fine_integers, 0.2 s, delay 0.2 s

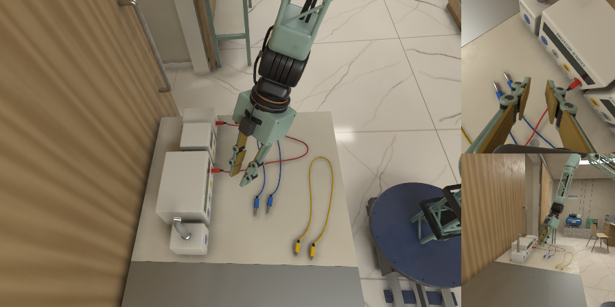R 810 -87 102, 37 24 -90, 58 -82 2, 32. Base. Camera 806 285 818, 3 -53 -85, -99 13 -11
80962,-8705,10160,-28095,-8970,-6591,3240,0,0,0

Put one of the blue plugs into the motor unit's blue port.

78617,-5935,9071,-25687,-13056,-5923,3240,2,7,0
